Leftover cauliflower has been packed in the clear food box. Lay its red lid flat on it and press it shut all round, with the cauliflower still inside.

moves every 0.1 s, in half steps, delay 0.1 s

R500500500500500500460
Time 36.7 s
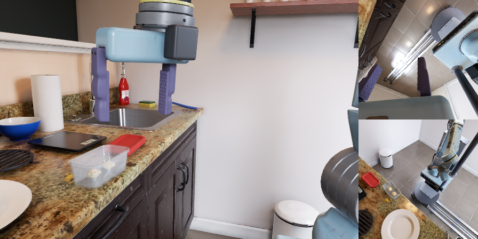C512 R493516336495600507580500561072e574445347

R493502516501508502460
R483506539499518503460
R471512567498534505469
R459516593497552510500
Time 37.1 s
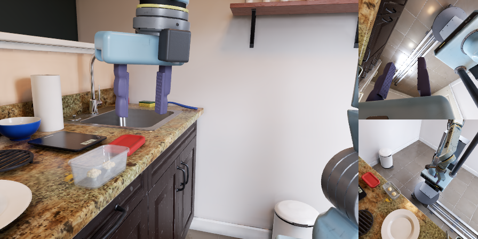C512 R491517342494600507585501553037e573445347

R456516601498560512500
R457516599498562512500
R459516593495562510500
R461514591494562511500
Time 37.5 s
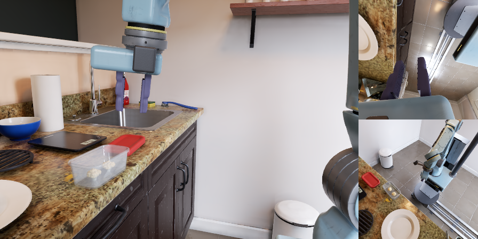C512 R482520363490599508599509510026e566446349

R461514591494562513500
R463514586494562513500
R464514583493562514500
R463514586493562514500
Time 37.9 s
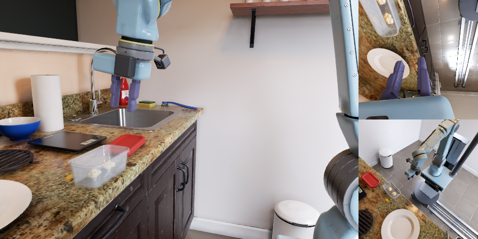C512 R473523383485598510591518463026e556447353

R464512583493560514500
R464514583490560513500
R463516586488560513500
R463518586488560513500
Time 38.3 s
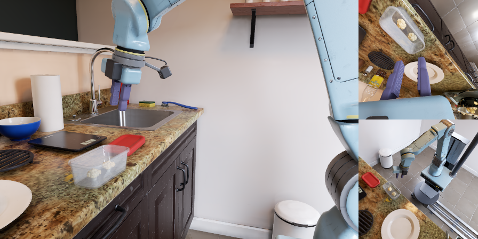C512 R466526401480597511563521425026e546450358

R463520586489560515500
R463526586489560515500
R464536587486560514500
R462546590486560514500
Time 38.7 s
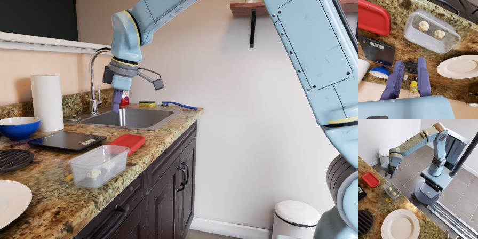C512 R458531420475596513520518404026e534456366

R462560588486558514500
R463574581484556515500
R470588570489540511500
R479596556496518506500
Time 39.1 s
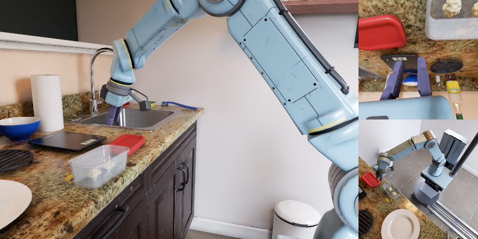C512 R450546439471595514477507403026e520466377

R486584536
R492558518
R496530506
R498512501
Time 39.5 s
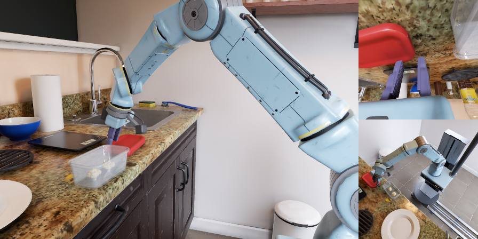C512 R447562446470594514473506404026e513476385

hold
hold
hold
R501498497500502500500
R502502499
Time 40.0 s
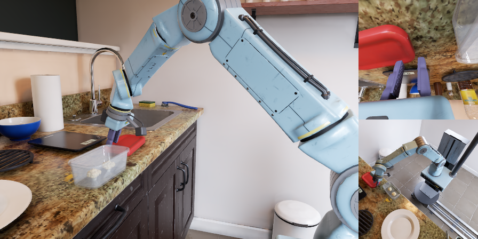C512 R447562446470594514473506404026e512477386

R503514503500500500500
R505526507
R503526507
R502520506e491510504
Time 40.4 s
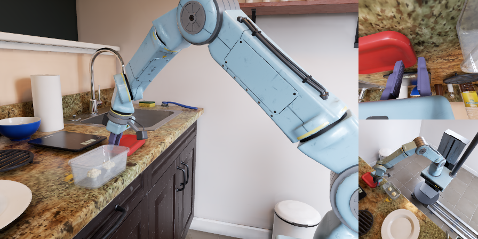C512 R448566447470594514473506404026e512477387

R502514506
R500510506
hold
hold
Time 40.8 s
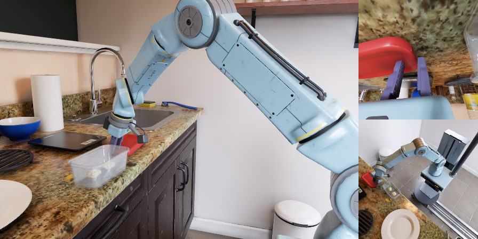C512 R448568448469594514473506404026e511479388

R500502500500500500474
hold
hold
hold
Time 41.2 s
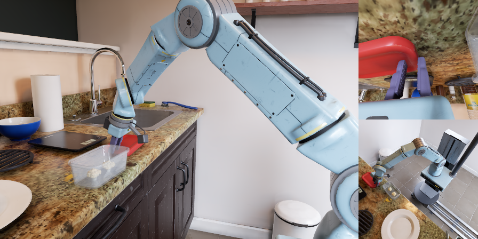C512 R448568448469594515473506404015e511479388

hold
hold
hold
hold
R499484496
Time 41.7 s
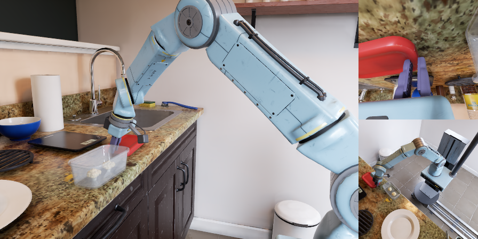C512 R448568448469594515473506404011e511479388

R499460492
R502432484497502499500
R502418473492504497500
R502420456490504495500
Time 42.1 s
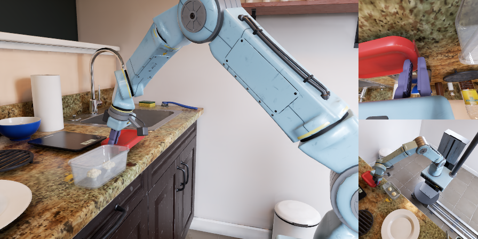C512 R448560446470594514472505404011e513476385

R503428443488506496500
R506446427488506496500
R506464416488506496500
R506480412488506496500
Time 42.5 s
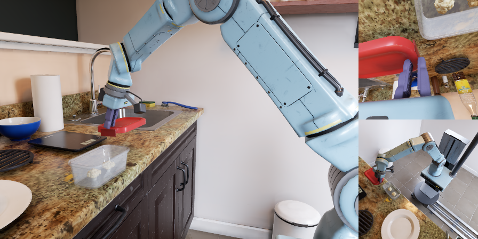C512 R449545434473596507468498405011e518468377

R506492418490504495500
R504498438492502497500
R502500461
R500502483
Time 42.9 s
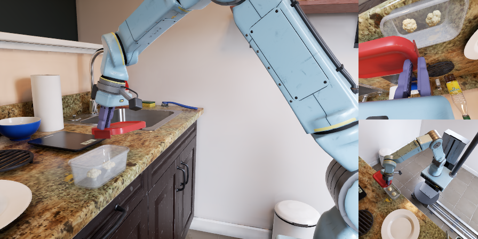C512 R450542417475597501464492407011e522463368

hold
R500500500
hold
R499500498
R496504489
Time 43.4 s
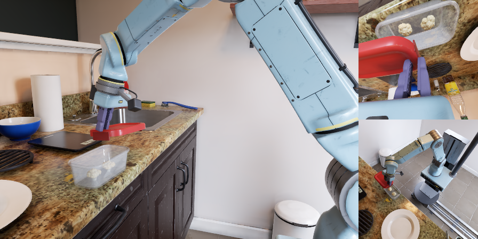C512 R450542415475597500464491407011e522462367

R490510476501502502500
R486516458
R480520443501500502500
R478522440
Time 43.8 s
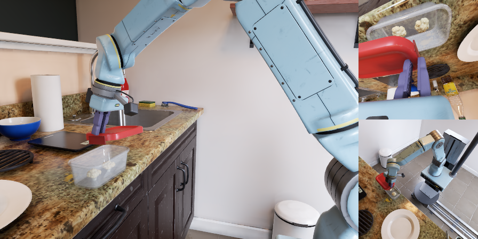C512 R448544409475597501464491407011e522462365

R480520443
R483516453
R487512462
R492508475
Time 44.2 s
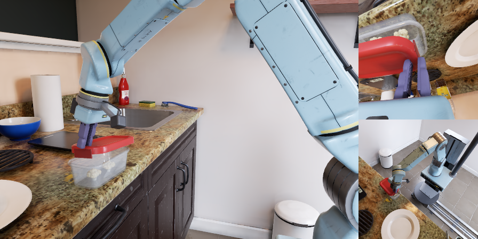C512 R444549397474597501464491407011e520463359

R497504482
R500502485
R504504488503500501500e500498485
R503512492508500503500
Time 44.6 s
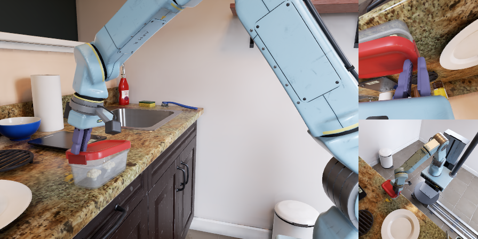C512 R443550393474597501464491407011e519463357

R502518495514502507500
R503522497514502509500
R503522497514500507500
R501514497509500505500
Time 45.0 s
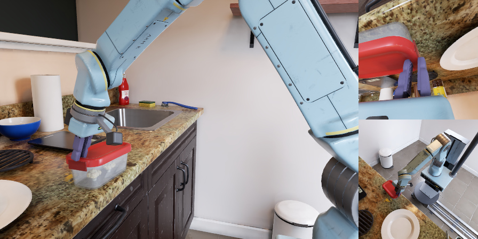C512 R443553391469595509464497407011e520462353

hold
hold
hold
R500500500500500500510
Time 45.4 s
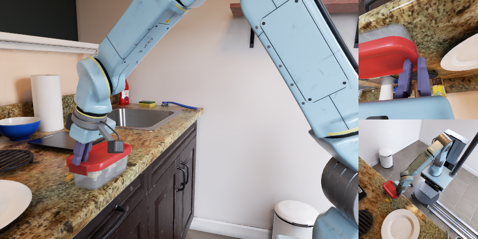C512 R443555391467594513464500407011e520462352

hold
hold
hold
R499496498
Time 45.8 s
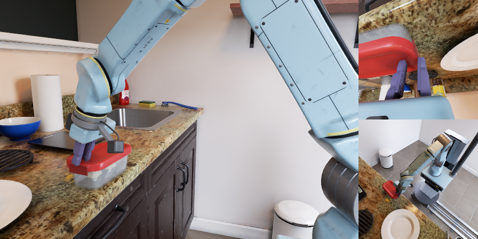C512 R443555391468594513464500407021e520462352

R499486496
R503478507
R511478528
R521486552
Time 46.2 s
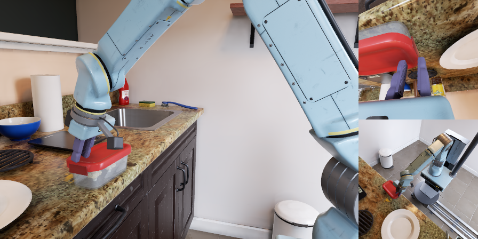C512 R444552391467594513464500407021e521461352

R526496571
R525506570
R520514550
R511516528
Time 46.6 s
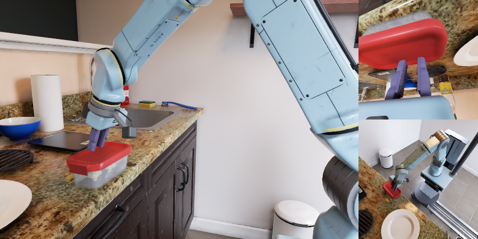C512 R449551405468594513464500407021e523460359

R505518513
R501522502
R500524500
R500524500
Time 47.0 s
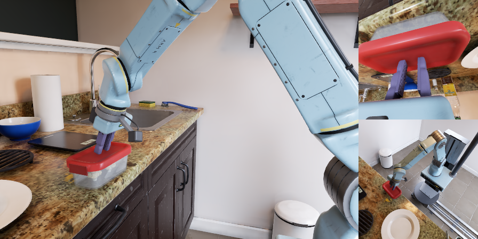C512 R450555408467594513464500407021e522462362

R500532500
R500534500
R500534500
hold
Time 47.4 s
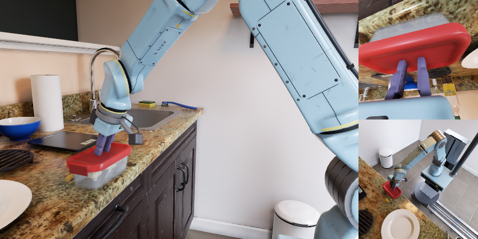C512 R450556408466593514464501407021e522462362

hold
R500512500
R502486499497500497540
R507446497499500498540
R517408493499500498540
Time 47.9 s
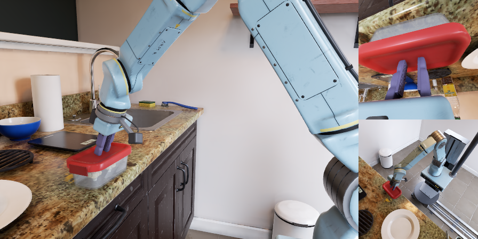C512 R450555408467594513464501407021e523461362

R532400483499500498540
R547412477501500497529
R561428469500500496500
R565442470500500496500
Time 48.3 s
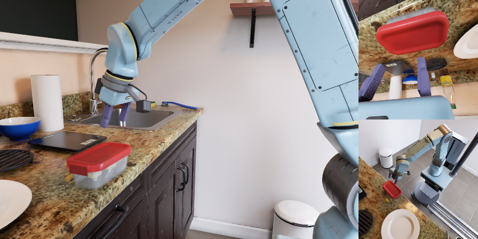C512 R457535405469594514464501407071e535454357

R551464478
R533478485
R514492492
R506498498
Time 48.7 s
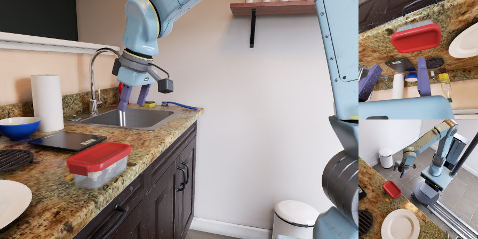C512 R468526400470594514464502407072e549449353

hold
hold
hold
hold
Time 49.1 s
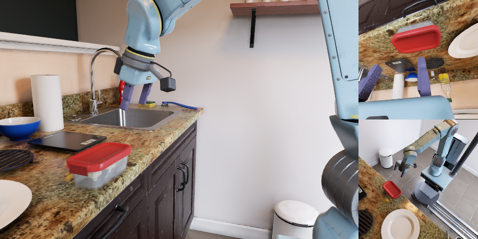C512 R469526400470595514464502407072e550449353

hold
hold
hold
hold
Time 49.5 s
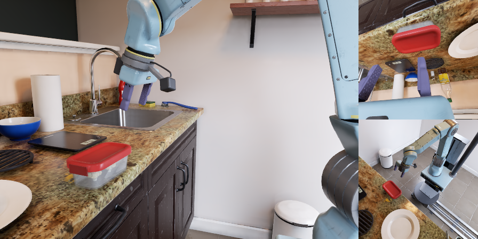C512 R469526400470595514464502407072e550449353

hold
hold
hold
hold
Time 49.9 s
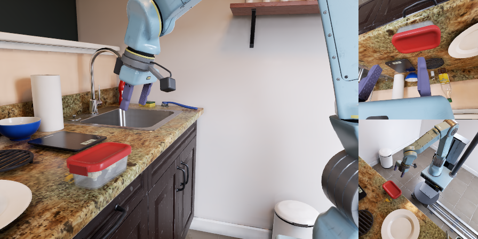C512 R469526400470595514464502407072e550449353

done
